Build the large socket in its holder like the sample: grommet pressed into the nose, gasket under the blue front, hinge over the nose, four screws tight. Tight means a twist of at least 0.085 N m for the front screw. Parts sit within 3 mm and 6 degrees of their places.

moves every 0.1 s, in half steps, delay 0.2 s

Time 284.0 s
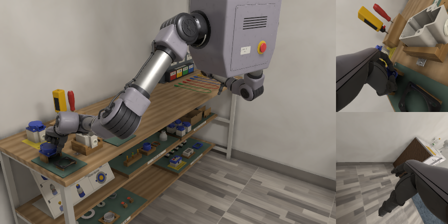C522 R592645673499600505599500514096t515488623i526605624m505606625r484606622l460602603e603614595 L386656521469595501544515412004t515467608i522440610m505457574r489460566l473462559e467588446

hold
L500500500
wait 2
L498500502
L498498506
L498498506
hold
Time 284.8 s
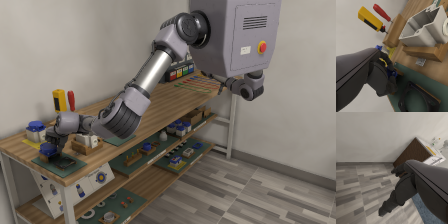C522 R592645673499600505599500514096t515488623i526605624m505606625r484606622l460602603e603614595 L386656521469595501544515412007t515469608i522438610m505457574r489460566l473462559e467588447

hold
hold
hold
L504478498t501498500i500501499
L514454503t501493498i500506497m500500499r500500499l500500499
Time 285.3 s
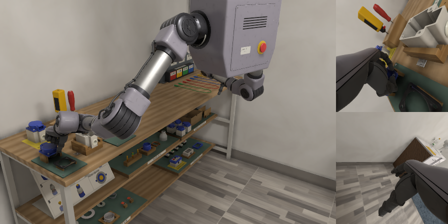C522 R592645673499600505599500514096t515488623i526605624m505606625r484606622l460602603e603614595 L386656521469595501544515412007t515469608i522438610m505457574r489460566l473462559e467588447

L526436522500498498500t501498500i500501500m500499500r500500501l500500501
L543434547500496496500t501494498i500505498m500500498r500500498l500500499
L557444569499494492500t499503501i500498501m500500501r500500501l500500501
L566458579499494490500i500499501
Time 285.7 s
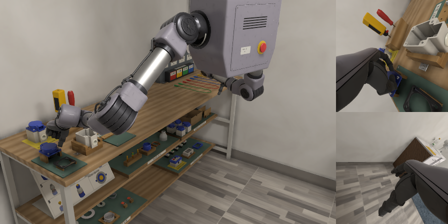C522 R592645672499600505599500514096t515488623i526605624m505606625r484606622l460602603e603614595 L390647524470595501545515412002t516465607i522441608m505456574r489460566l473462559e464581442

L570474586501496488500r500500501
L570488588501498486500t500501501i500499501
L570504588501502486500
L570516588503504484500
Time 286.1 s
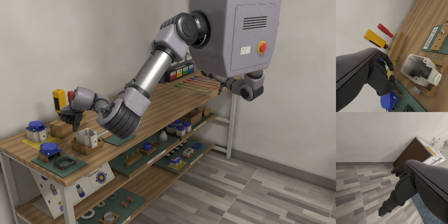C522 R592645673499600505599500514096t515488623i526605624m505606625r484606622l460602603e603614595 L403639540477597500549511414004t515467608i522440609m505456574r489460566l473462560e472596453

L568528583503506484500
L566538581503508484500
L560548577503510486500
L559556573505510486500
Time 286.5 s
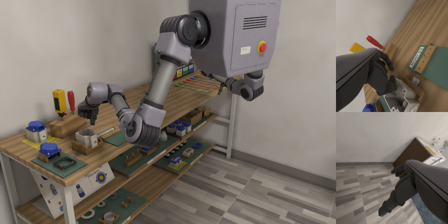C522 R592645673499600505599500514096t515488623i526605624m505606625r484606622l460602603e603614595 L417643557487599502548508413004t515467609i522440610m505456574r489460566l473462560e486613476

L550560560505508488500
L541556547505508490500
L527546534504508494500
L518532521502506496500
